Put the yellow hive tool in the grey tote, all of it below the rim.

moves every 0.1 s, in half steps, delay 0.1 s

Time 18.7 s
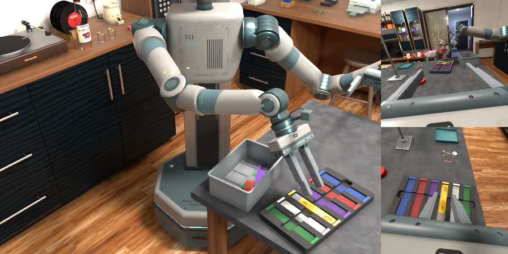C533 R579690452539577450421500438040e485654536 L646670540439507421421497561128e644714648

hold
hold
hold
R500508500500502500500
R501522498
R505544494
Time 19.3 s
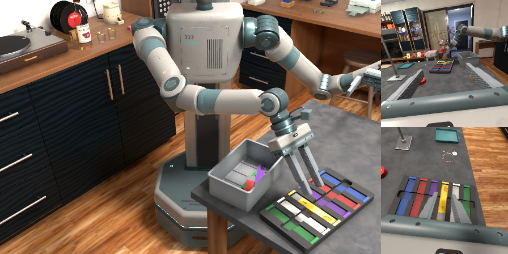C533 R579691452539577450421500439040e486654536 L646670540439507421421497561128e644714648

R508560491500502500500
R508562491
R506556494500502500500
R501544498
R500532500
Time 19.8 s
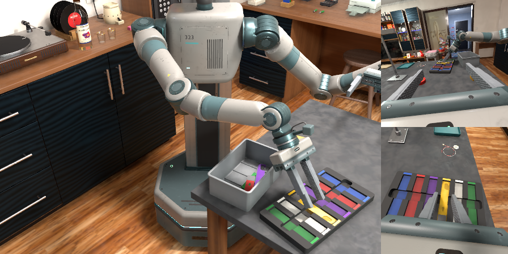C533 R581702450538577450420500440040e489659538 L646670540439507421421497561128e644714648

R500518500
hold
R499502502
hold
hold
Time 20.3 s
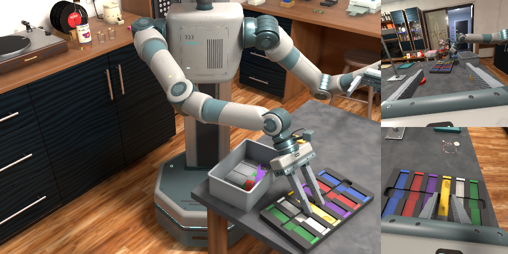C533 R581705450538577449420500440040e490660539 L646670540439507421421497561128e644714648

hold
hold
R499498502500500500460
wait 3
R497494503
R497486503
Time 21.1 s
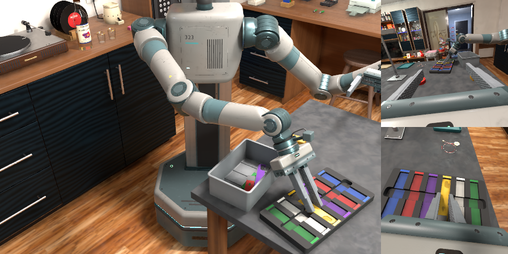C533 R581705450538577449420500440024e490660539 L646670540439507421421497561128e644714648

R497472503500502500500
R495448504500508500500
R491426505500518500500
R479406513500528500500e493444490
R465398523500538500500e483440486
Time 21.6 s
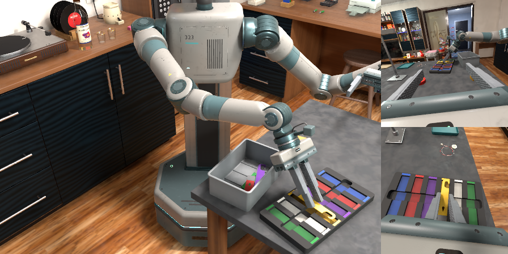C533 R581697450536577448417500444024e490654538 L646670540439507421421497561128e644714648

R445404533500544500500e469448482
R432420546500548500500e455452482
R420444553500550500500e449462482
R412464562500550500500e449470482
R409480565500550500500e454488487
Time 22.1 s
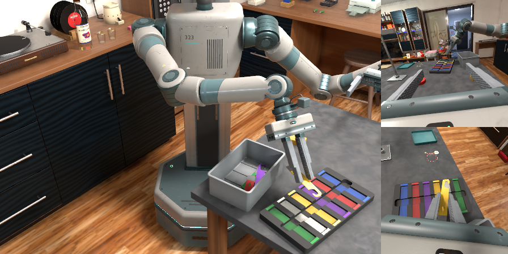C533 R570681457519577439404500471024e480646533 L646670540439507421421497561128e644714648

R406492568502550501500e455496491
R404498571502550501500e460490491
R403500573502548501500e457468490
R403502573501546502500e453452489
R406502570501542502500e454440493 Le501500496
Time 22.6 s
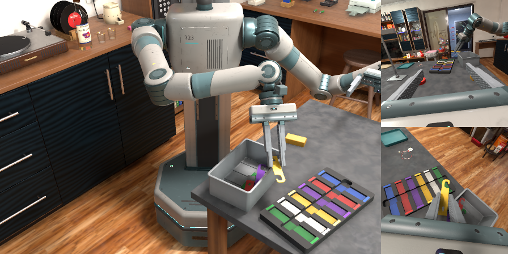C533 R552680470498577436400501504024e470642531 L646670540439507421421497561128e644714648

R422504559502534501500e467448495
R442502545502524501500e472460498
R464500527e489474499
hold
hold
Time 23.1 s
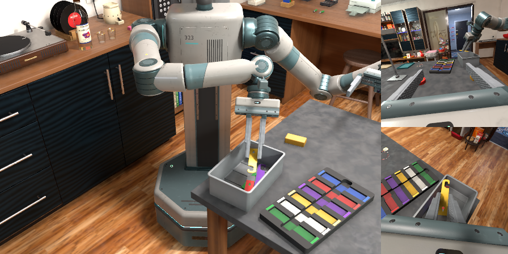C533 R539680479486577438402500522024e464634530 L646670540439507421421497561128e644714648

hold
R499498502
hold
R499500502
R499506502
R499518504
R499540504499502498500
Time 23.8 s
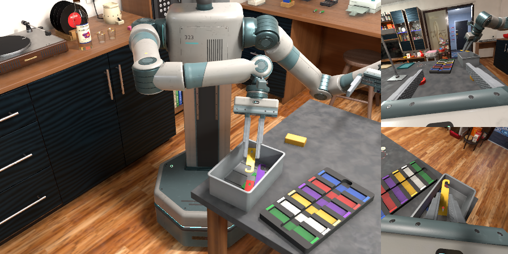C533 R539681480486577438403500523024e464635530 L646670540439507421421497561128e644714648

R500560506
R500580508
R500588508
R500584508
R500570508
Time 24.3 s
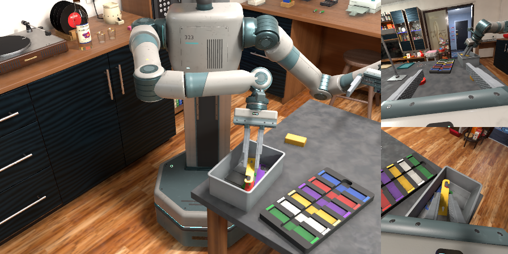C533 R539693481485577438403500524024e464642530 L646670540439507421421497561128e644714648

R500552506
R498536507
R499520504
hold
R499502502
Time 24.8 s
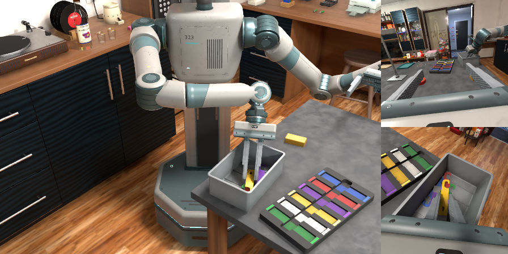C533 R539704481485577438403501523024e464649530 L646670540439507421421497561128e644714648

hold
hold
R498498501500500500516
hold
hold
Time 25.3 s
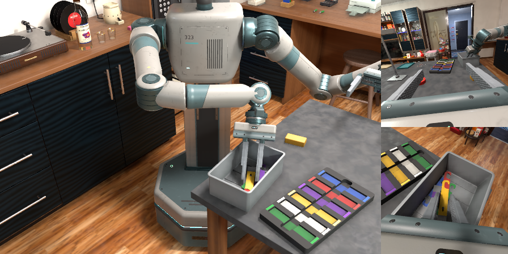C533 R539704481485577438403500523040e464649530 L646670540439507421421497561128e644714648

R499498502
R499496502
R499488502
R499476502
R499452504
R498428507
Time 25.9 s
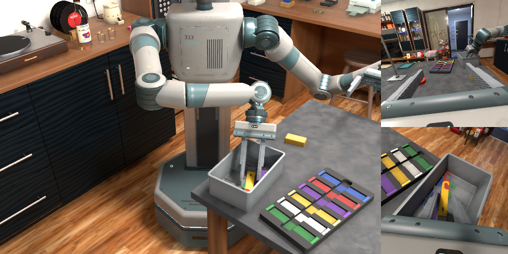C533 R539702482485577438403500523040e464647530 L646670540439507421421497561128e644714648

R498402509
R499386511e506406500
R503376518e507390504
R504376528e507370510
R507386536e511378515
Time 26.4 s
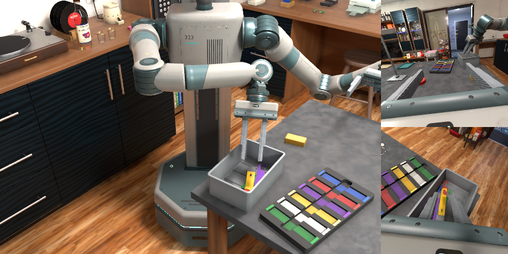C533 R540683483486577438403501523040e464635530 L646670540439507421421497561128e644714648

R506400540e510382520
R507424536e510412518
R504446528e508442514
hold
hold
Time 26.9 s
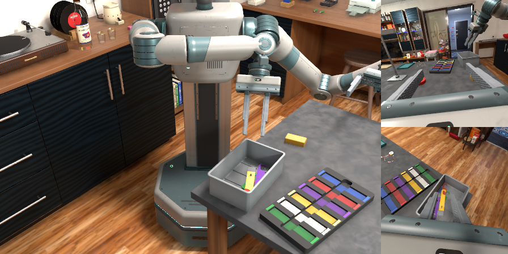C533 R541666490486577438403501523040e466613534 L646670540439507421421497561128e644714648

hold
R499496502
hold
hold
hold
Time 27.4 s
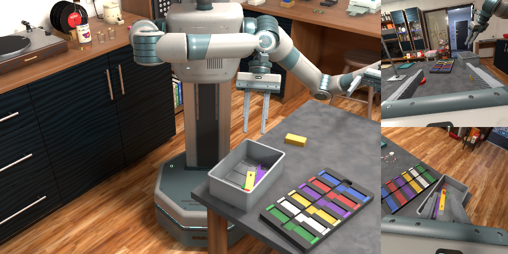C533 R541666490485577438403500523040e466613534 L646670540439507421421497561128e644714648

hold
hold
hold
hold
hold
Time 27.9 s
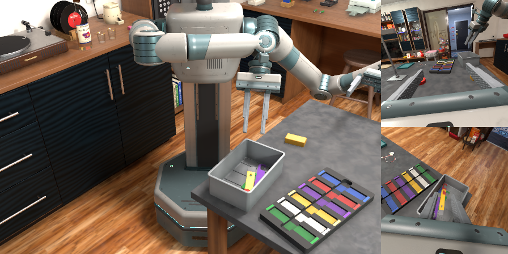C533 R541666490485577438403500523040e466613534 L646670540439507421421497561128e644714648

done
